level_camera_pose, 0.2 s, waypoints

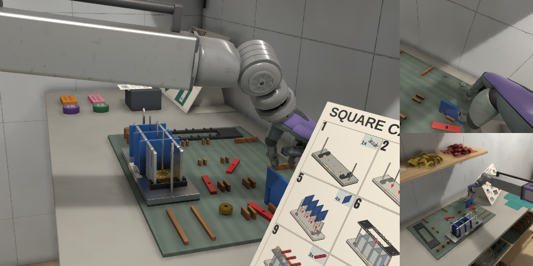R 171 301 768, -10 95 28, 95 0 32, 6, tips 15 30 122, 15 65 123, 7 37 87, -9 31 79, -18 32 70. Base. Camera 1229, 1 32 95, 100 -4 0
R543575442490595528595500532006t500500500i500500500m500500500r500500500l500500500 B500500500

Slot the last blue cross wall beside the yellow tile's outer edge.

R544577441489596528594501534006
